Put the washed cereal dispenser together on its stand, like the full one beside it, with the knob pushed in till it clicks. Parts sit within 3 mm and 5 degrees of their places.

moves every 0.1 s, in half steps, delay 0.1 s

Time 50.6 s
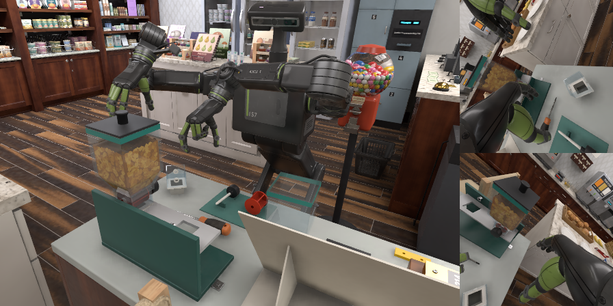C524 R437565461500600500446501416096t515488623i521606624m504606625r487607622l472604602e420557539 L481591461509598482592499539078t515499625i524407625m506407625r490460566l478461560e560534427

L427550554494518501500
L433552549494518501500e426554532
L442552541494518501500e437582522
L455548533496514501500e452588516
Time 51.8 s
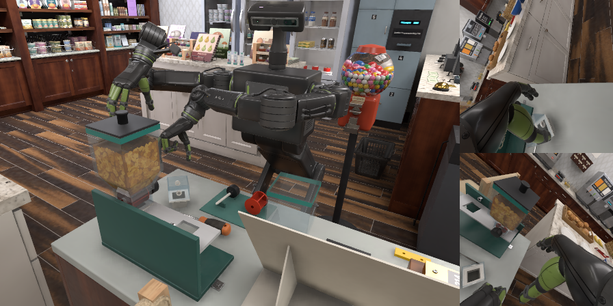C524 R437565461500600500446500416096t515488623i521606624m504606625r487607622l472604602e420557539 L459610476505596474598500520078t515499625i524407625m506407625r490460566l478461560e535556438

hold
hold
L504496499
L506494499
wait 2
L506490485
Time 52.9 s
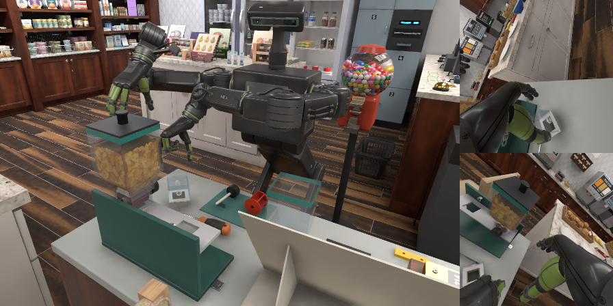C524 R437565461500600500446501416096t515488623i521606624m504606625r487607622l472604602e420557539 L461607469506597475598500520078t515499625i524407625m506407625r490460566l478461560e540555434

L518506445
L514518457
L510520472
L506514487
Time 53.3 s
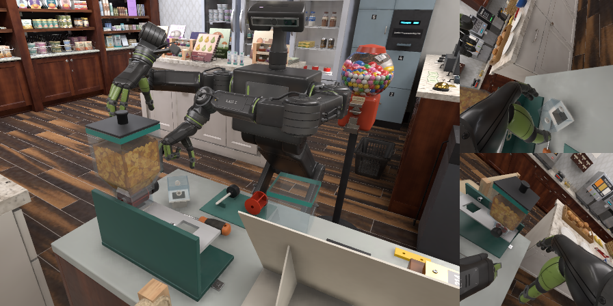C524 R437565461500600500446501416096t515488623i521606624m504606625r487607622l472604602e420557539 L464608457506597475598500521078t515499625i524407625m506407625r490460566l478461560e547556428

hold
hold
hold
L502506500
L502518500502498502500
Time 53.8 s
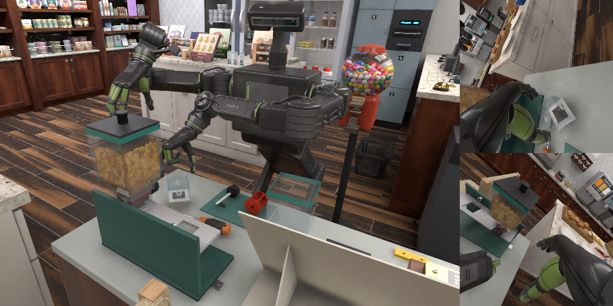C524 R437565461500600500446501416096t515488623i521606624m504606625r487607622l472604602e420557539 L465610456506597475598500521078t515499625i524407625m506407625r490460566l478461560e549558427

L500528500e498512500
L502532500
L502532502
L502530502
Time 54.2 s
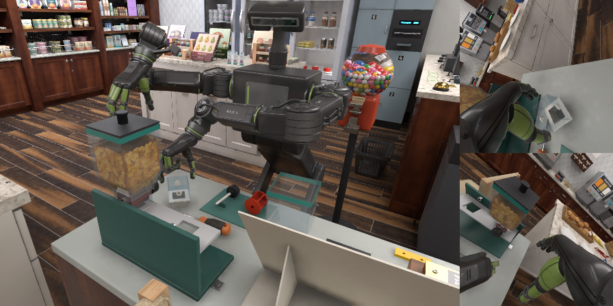C524 R437565461500600500446501416096t515488623i521606624m504606625r487607622l472604602e420557539 L464616455506597476598500522078t515499625i524407625m506407625r490460566l478461560e548560427

L502524500
L502516500
L502508502
L502502502
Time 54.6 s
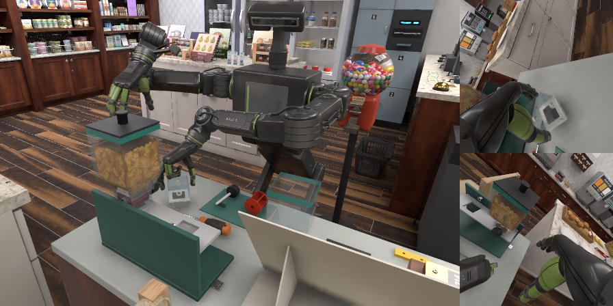C524 R437565461500600500446501416096t515488623i521606624m504606625r487607622l472604602e420557539 L464621455506597476598500522078t515499625i524407625m506407625r490460566l478461560e548564427

hold
hold
Lt500496500i500505500m500505500
hold
Lt500496500m500505500
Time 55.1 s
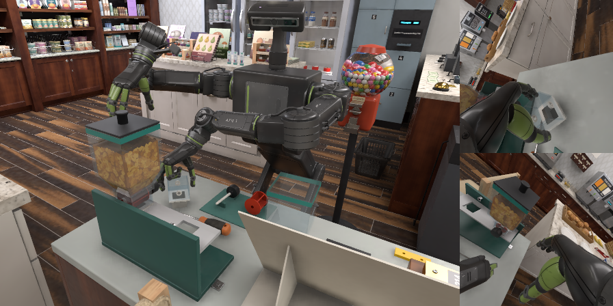C524 R437565461500600500446501416096t515488623i521606624m504606625r487607622l472604602e420557539 L464622456505597476598500522076t515499625i524408626m506408625r490460566l478461560e548564427

Lt500496500i500505500m501505500
Lt500496500m501505500
Lt500496500i500505500m500505500
Lt500496500i500505500m500505500
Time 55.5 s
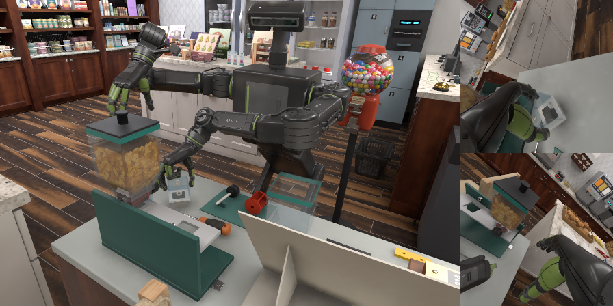C524 R437565461500600500446501416096t515488623i521606624m504606625r487607622l472604602e420557539 L464622456505597476598500522064t515493625i524415625m507415625r490460566l478461560e548564427

Lt500501500m499500500
Lt500492500i500503500m500503499r500500499
Lt500482499i499506500m500507499r500500497l501500497
L504496501t501474497i499509499m500511498
L507486505500502500500i499510499r500500497
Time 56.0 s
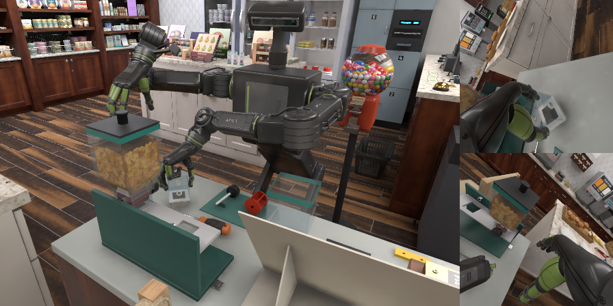C524 R437565461500600500446501416096t515488623i521606624m504606625r487607622l472604602e420557539 L464622456506597476598500522060t515491625i524417626m506417625r490460564l479461558e548564427

L514474510500504500500t502476497i499513499m500513498r500500497l501500497
L529462516500508500500
L541452516500512500500r500500497
L550444507498518500500r500500497l500500498
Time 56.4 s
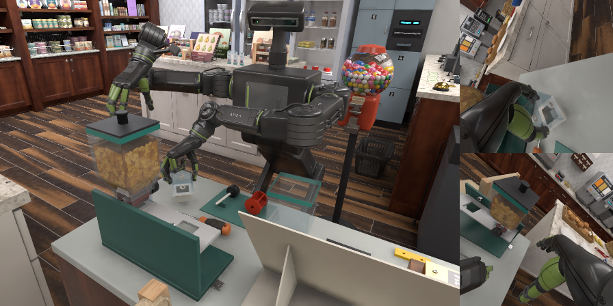C524 R437565461501600500446501416096t515488623i521606624m504606625r487607622l472604602e420557539 L468616458504597476599500517059t516491625i524417626m507417625r491460561l479461555e550562426

L555442489500520500500e559464475
L554440467500522500500e575464472
L547440448500522500500t501476497r499499498l500499498e585470473
L538446433500522500500
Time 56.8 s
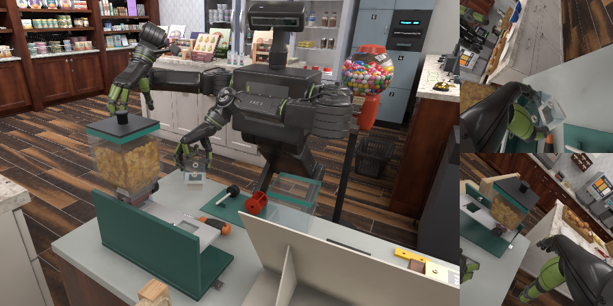C524 R437565461500600500446500416096t515488623i521606624m504606625r487607622l472604602e420557539 L479604454500597474600500502059t516491625i524417626m507417625r491460558l479461553e563554420

L531448424500522500500
L524454421500522498500r500499499l500499499
L522456418500522498500
L517460414500522500500
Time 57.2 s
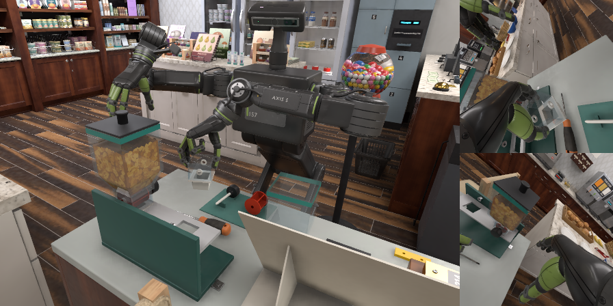C524 R437565461500600500446500416096t515488623i521606624m504606625r487607622l472604602e420557539 L485593437496597475599500485059t516491625i524417626m507417625r490459557l478459551e580551417

L513466411500522500500r500498499l500499500
L506470410500522500500
L502474411500522500500
L496482410498522500500
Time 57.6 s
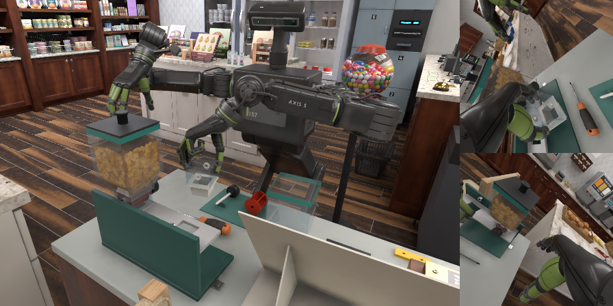C524 R437565461500600500446500416096t515488623i521606624m504606625r487607622l472604602e420557539 L487586417492597476595500469059t516491625i524417626m507417625r490457556l478458551e586553416

L490488408498522500500
L485494413498522500500
L482500420498520500500e440502507
L480506434498518500500e439498511
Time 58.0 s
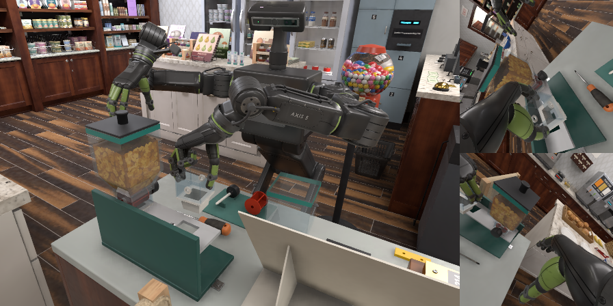C524 R437565461500600500446500416096t515488623i521606624m504606625r487607622l472604602e420557539 L483585398488597478589501454059t516491625i524417626m507417625r490457556l478458551e580556416

L482504452498512500500
L492502475498506500500
hold
hold
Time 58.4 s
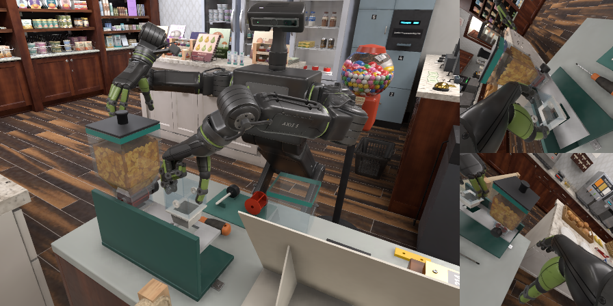C524 R437565461500600500446501416096t515488623i521606624m504606625r487607622l472604602e420557539 L480586389486597479585500447059t516491625i524417626m507417625r490457556l478458551e569556418

hold
hold
hold
L500502500
L498506498
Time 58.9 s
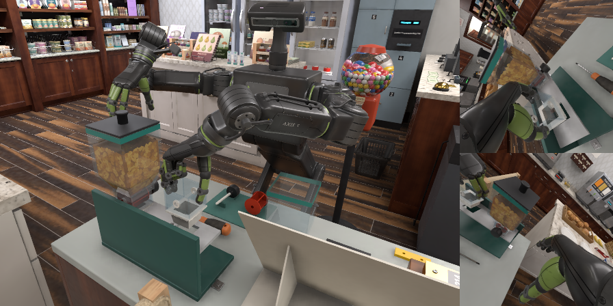C524 R437565461500600500446501416096t515488623i521606624m504606625r487607622l472604602e420557539 L480586389486597478585500447059t516491625i524417626m507417625r490457556l478458551e570556418

L496512499500502500500
L496514499
L498518500
L500520502
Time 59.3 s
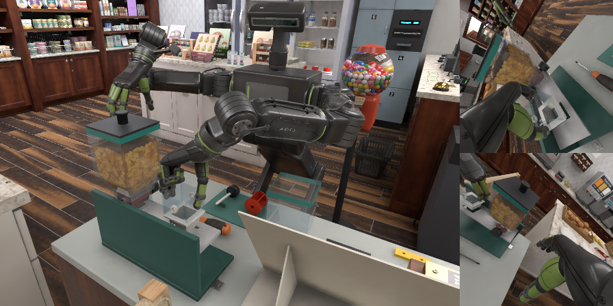C524 R437565461500600500446501416096t515488623i521606624m504606625r487607622l472604602e420557539 L479589388486597478584500446059t516491625i524417626m507417625r490457556l478458551e568557419

L502520502
L502520500
L502524500
L502524502
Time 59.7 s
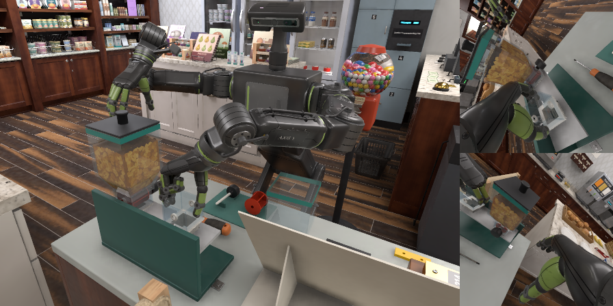C524 R437565461500600500446501416096t515488623i521606624m504606625r487607622l472604602e420557539 L478594388486597478584500446059t516491625i524417626m507417625r490457556l478458551e568560418

L502520502500500498500
L502514502
L502508502
hold
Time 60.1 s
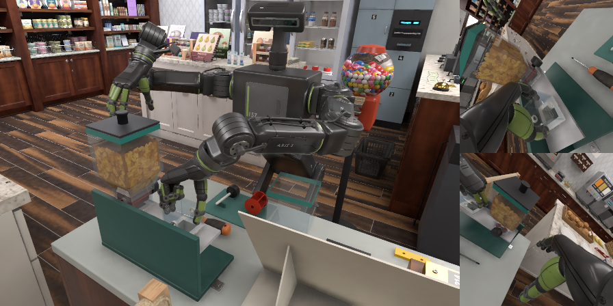C524 R437565461500600500446501416096t515488623i521606624m504606625r487607622l472604602e420557539 L478599388487597478584499446059t516491625i524417626m507417625r490457556l478458551e568563418

hold
Lt500482498i500509499m499510498
Lt500494500i500503500m500503500
Lt500501500i500499500m500499500
Lt500503500i500497500m500497500
Lt500505500i500495500m500495500
Lt500510500i500489500m500488500r500502504l501502502
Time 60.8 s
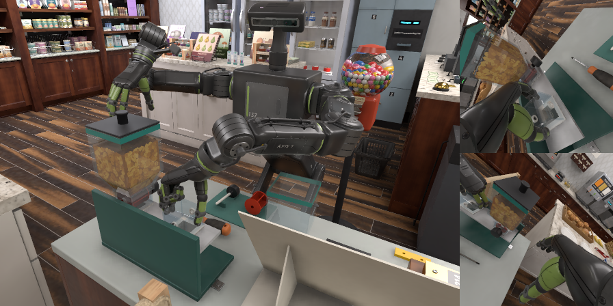C524 R437565461500600500446501416096t515488623i521606624m504606625r487607622l472604602e420557539 L478599388487597478584499446064t516494625i524415626m506415626r490457556l478458551e568563418

Lt500508500i500491500m500491500r500501504l500501503
Lt500504500i500495500r500502507l501502506
Lr500500504l500501504
Lr500500504l500500502
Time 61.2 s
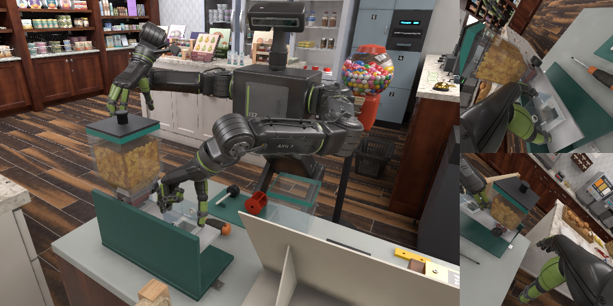C524 R437565461500600500446501416096t515488623i521606624m504606625r487607622l472604602e420557539 L478599388487597478584499446082t515502625i524405626m506405626r490459562l479460556e568563418

L502496502r500500502l500500502
L505486503m500501500r500500502
L507472507
L513462518499500496500r500501501l500500501
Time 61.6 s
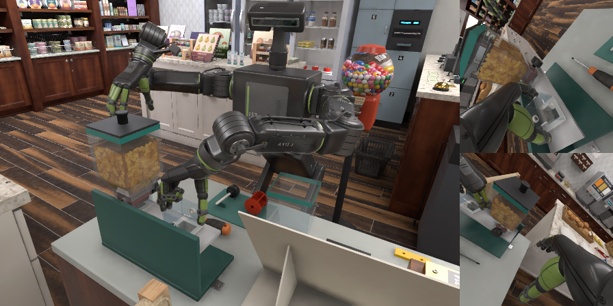C524 R437565461500600500446501416096t515488623i521606624m504606625r487607622l472604602e420557539 L479597388487597478584499446081t515501625i524405626m506405626r490459564l478461558e568562418

L523456533497500492500r500501501l500500501e519470495
L534460551494500489500e540466494
L545468568494500487500r500500501
L551482579494498485500
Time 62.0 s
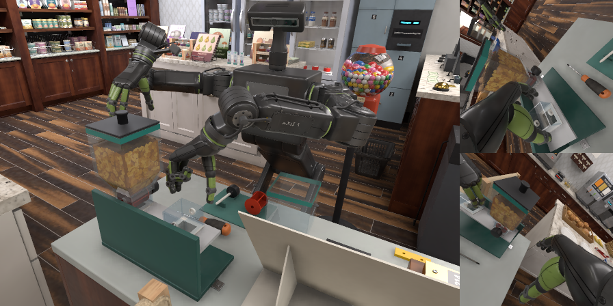C524 R437565461500600500446501416096t515488623i521606624m504606625r487607622l472604602e420557539 L484589397493597475584492446081t515501625i524405626m506406626r490460566l478461559e574557417

L555496583491498483500
L555508583491500483500e540482498
L553518583493500483500e530484499
L554526585493500483500e524488500
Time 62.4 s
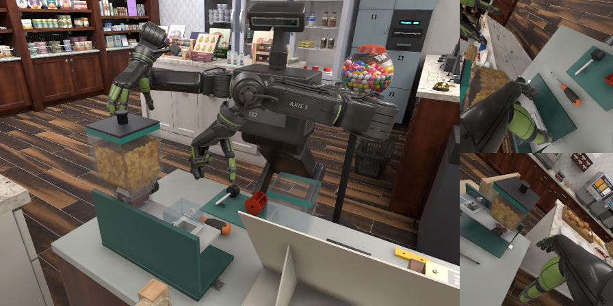C524 R437565461500600500446501416096t515488623i521606624m504606625r487607622l472604602e420557539 L496589415505595468583478448081t515501625i524405626m506406626r490460566l478461559e585552416

L555536583493500481500e520492501
L553540579493500483500
L550544577491500483500
L548550574491498483500
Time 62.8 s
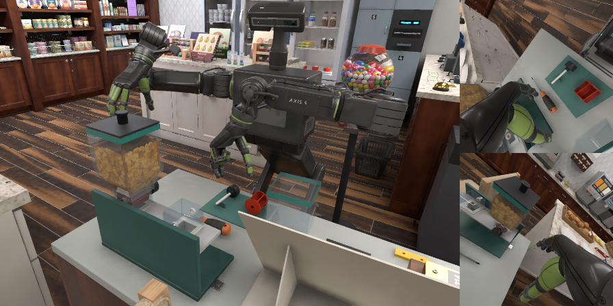C524 R437565461500600500446501416096t515488623i521606624m504606625r487607622l472604602e420557539 L508598432517591463579464450081t515501625i524405626m506406626r490460566l478461559e589550416

L545554570493498483500
L542560564493500483500
L537560557494500485500
L529554544494500489500e472510500
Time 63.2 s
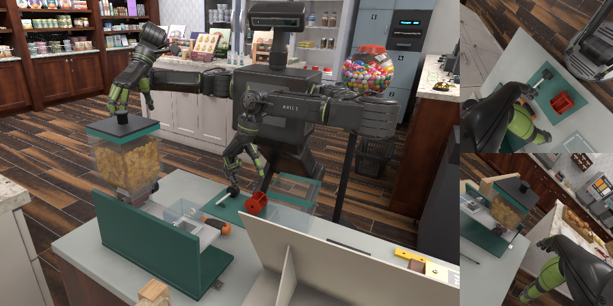C524 R437565461500600500446501416096t515488623i521606624m504606625r487607622l472604602e420557539 L518610446529586457574451453081t515501625i524405626m506406626r490460566l478461559e586552416

L521544531495500491500
L511524517
hold
hold
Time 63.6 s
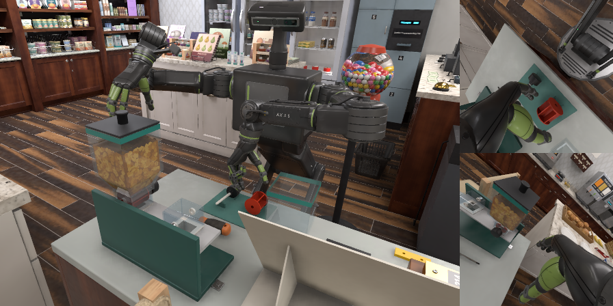C524 R437565461500600500446501416096t515488623i521606624m504606625r487607622l472604602e420557539 L522618452534582455571446455081t515501625i524405626m506406626r490460566l478461559e581554416

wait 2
L502500500t500489500i500510500m500511500
hold
L502502500t499490500i500510500m500512500
L502504498500500502500t499491500i500510500m500512500
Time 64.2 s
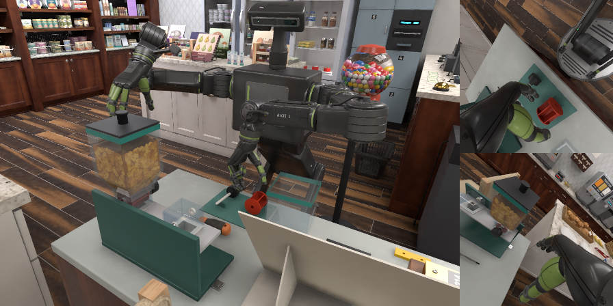C524 R437565461500600500446501416096t515488623i521606624m504606625r487607622l472604602e420557539 L522618452534583455571446455065t516493625i524413626m506414626r490460566l478461559e581554416

L502504498t500491500i500511500m500512500
L504504499502502502500t500491500i500512500m500513500
L504504499t500490500i500513500m500513500
L502506498500500502500t500490500m500506500
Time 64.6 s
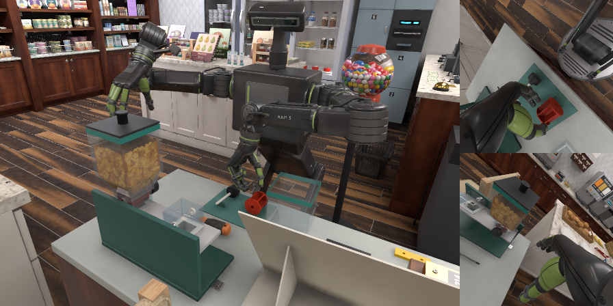C524 R437565461500600500446501416096t515488623i521606624m504606625r487607622l472604602e420557539 L522619451533583455571447454041t515483625i524426626m506429626r490460566l478461559e582555416

L502508498500500502500t500489499i500507499m500505499
L504510497t500496499i499505499m500504499
L506516497500500502500t501486496i499510498m500509497r500500498l501500499
L507522495t500498500i500501500m500501500r499500500l501500500
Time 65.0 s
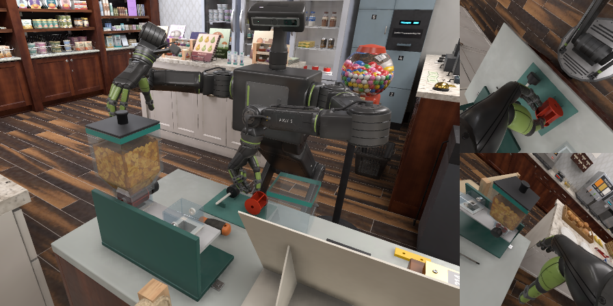C524 R437565461500600500446501416096t515488623i521606624m504606625r487607622l472604602e420557539 L522621451532584456572448454020t515472624i524437625m506437625r490460566l478461559e583557416

L507524495t501488497i499504498m500504498r500500498l501500499
L505520495t499503502i500496501m500496502r500500501l500500501
L504510497m500497501
hold
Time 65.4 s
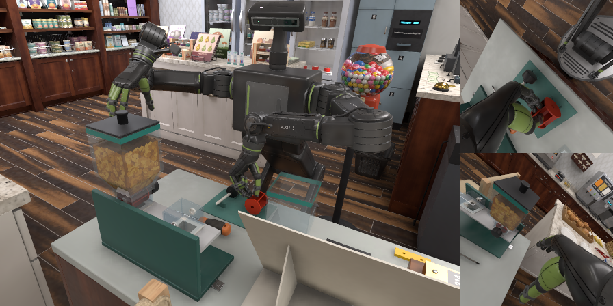C524 R437565461500600500446501416096t515488623i521606624m504606625r487607622l472604602e420557539 L523626450531584456572449454007t516463622i523441624m506442624r490460565l479461558e584560415

hold
Li501499500
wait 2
L500500500i500499501
Li500498501
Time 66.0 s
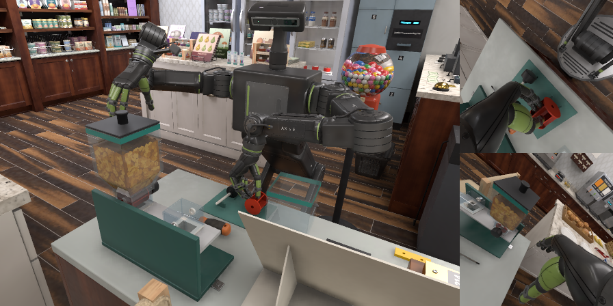C524 R437565461500600500446501416096t515488623i521606624m504606625r487607622l472604602e420557539 L523627449531584456572449454015t515468624i524438625m506438625r490460566l479461559e585560415

hold
hold
Lt500495500i500505500m500505500
hold
Lt500495500i500506500m500505500
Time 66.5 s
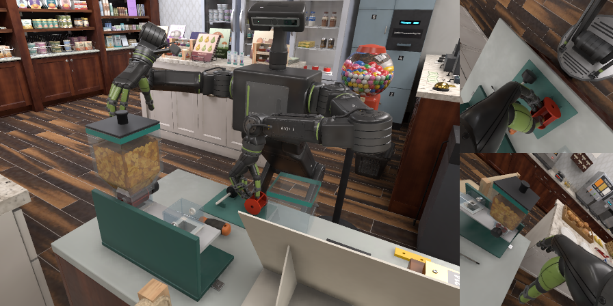C524 R437565461500600500446501416096t515488623i521606624m504606625r487607622l472604602e420557539 L523627449531584456572449454011t515466625i524441626m506440625r490460566l479461559e584560415

L502498502t500495500i500506500m500505500
Lt500495500i500506500m500505500
Lt500495500m500505500
L500490500t501496498m500501499
